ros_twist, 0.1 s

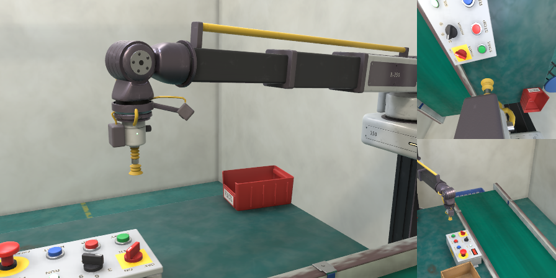R 955 194 223, 0 0 -100, 0 -100 0, 40. Camera 1145 899 463, -41 -88 -24, -91 43 0

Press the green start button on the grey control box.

finished: true
